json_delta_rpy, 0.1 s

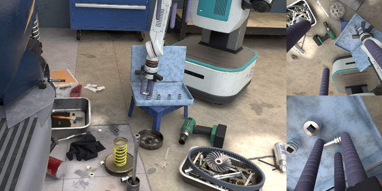R 582 -97 149, 4 -7 -100, 79 -62 7, 40. L 729 85 589, 0 0 -100, 0 -100 0, 116. Camera 1700 626 862, -73 -48 -48, -59 81 7

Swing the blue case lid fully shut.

{"right": {"position": {"x": 0.7, "y": 0.0, "z": 9.5}, "grip": 0.35}, "left": {"position": {"x": -6.4, "y": -5.3, "z": -4.3}, "rotation": {"roll": 0.0, "pitch": 0.1, "yaw": -1.5}, "grip": 0.97}}
